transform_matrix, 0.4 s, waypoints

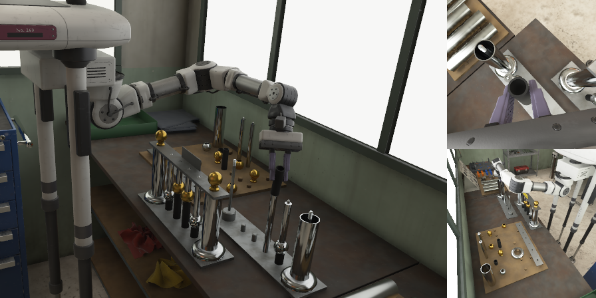R 533 -488 1083, -28 -40 -87, -82 57 0, 24. Base. Camera -270 -1229 1563, 59 72 -36, 79 -60 9
matrix: -0.500 -0.819 -0.282 0.533 -0.716 0.574 -0.398 -0.488 0.487 0.003 -0.873 1.083; gripper: 0.024
base: 0.000 0.000 0.000

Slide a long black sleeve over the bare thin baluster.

matrix: -0.403 -0.819 -0.409 0.544 -0.579 0.574 -0.580 -0.472 0.709 0.003 -0.705 1.076; gripper: 0.000
